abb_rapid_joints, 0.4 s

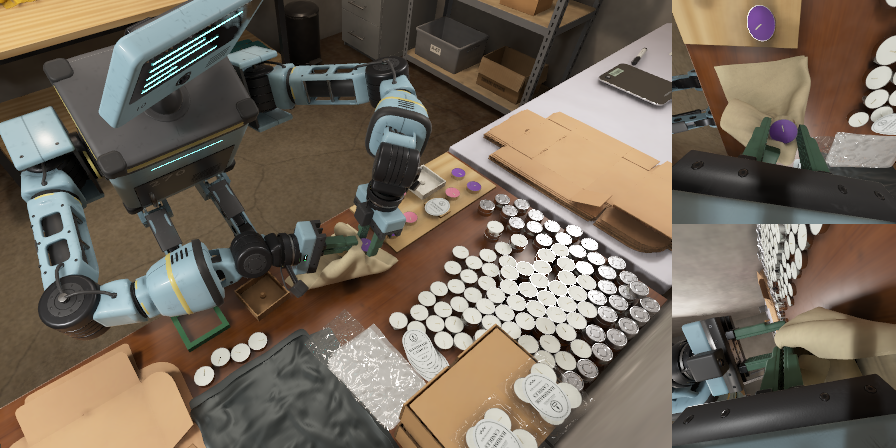R joints 116 15 -84 95 -120 19 -70, 568 175 107, 29 92 -25, -8 -24 -97, 3. L joints 143 40 -97 86 112 -88 125, 585 207 100, -7 -20 -98, 98 -18 -3, 36. Torso joints 226. Base. Camera 987 -159 789, -53 38 -76, 60 80 -2
T_ROB_R: MoveAbsJ [115.8,15.5,-84.2,95.0,-120.4,19.0,-70.3], vmax, fine, tool0;
T_ROB_R: g_MoveTo 3.2;
T_ROB_L: MoveAbsJ [142.8,40.2,-97.3,85.6,112.0,-87.9,124.7], vmax, fine, tool0;
T_ROB_L: g_MoveTo 36.2;
Set_torso [225.5];
Set_base [0.0,0.0,0.0];

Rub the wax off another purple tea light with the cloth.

T_ROB_R: MoveAbsJ [115.6,15.3,-84.3,94.8,-120.3,18.8,-70.4], vmax, fine, tool0;
T_ROB_R: g_MoveTo 4.0;
T_ROB_L: MoveAbsJ [140.8,40.9,-94.6,86.6,110.9,-88.9,96.7], vmax, fine, tool0;
T_ROB_L: g_MoveTo 32.0;
Set_torso [226.5];
